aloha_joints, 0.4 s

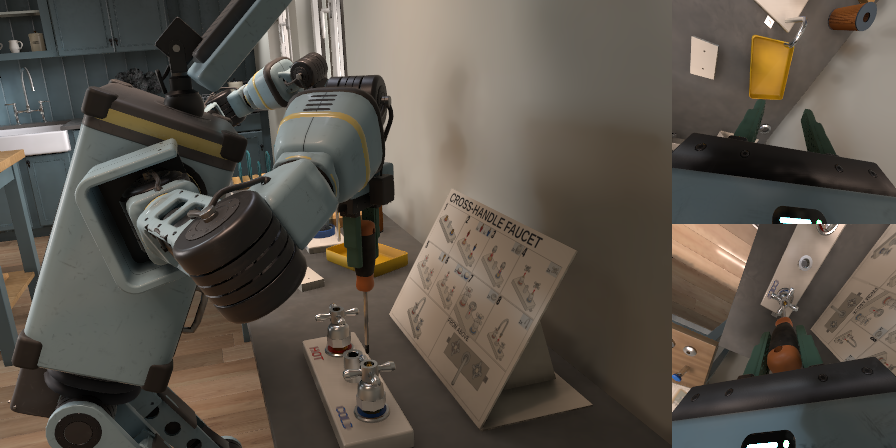R joints 129 80 -76 132 112 -110 -76, 320 -353 286, -2 -1 -100, 74 67 -2, 33. L joints 136 68 -87 116 -88 98 -20, 467 350 315, 30 6 -95, 88 36 30, 50. Torso joints 424. Base. Camera 111 -1109 570, 21 93 -29, 97 -24 -7
[2.379, 1.179, -1.516, 2.032, -1.535, 1.716, -0.345, 0.46, 2.245, 1.397, -1.318, 2.312, 1.957, -1.912, -1.321, 0.30, 0.424, 0.000, 0.000, 0.000]

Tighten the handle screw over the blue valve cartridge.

[2.379, 1.179, -1.517, 2.032, -1.535, 1.716, -0.345, 0.46, 2.191, 1.422, -1.342, 2.343, 1.897, -1.857, -1.335, 0.00, 0.425, 0.000, 0.000, 0.000]
